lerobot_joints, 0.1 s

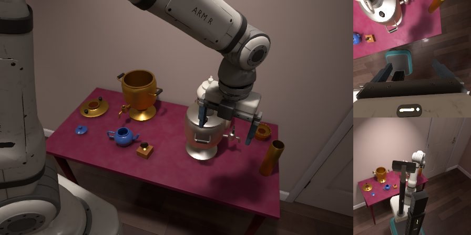R joints 37 11 114 0 54 -37, 407 -266 374, 0 0 -100, 0 -100 0, 110. Torso joints 482. Base. Camera 5 -336 785, 65 33 -69, 47 -89 1
{"j1.pos": 37.4, "j2.pos": 11.4, "j3.pos": 114.2, "j4.pos": 0.0, "j5.pos": 54.4, "j6.pos": -37.3, "grip.pos": 100, "t1.pos": 482.4, "forward.pos": 0.0, "left.pos": 0.0, "turn_left.pos": 0.0}

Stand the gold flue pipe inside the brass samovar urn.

{"j1.pos": 37.5, "j2.pos": 11.4, "j3.pos": 114.2, "j4.pos": 0.0, "j5.pos": 54.4, "j6.pos": -37.5, "grip.pos": 100, "t1.pos": 482.4, "forward.pos": 24.3, "left.pos": -1.3, "turn_left.pos": -2.8}
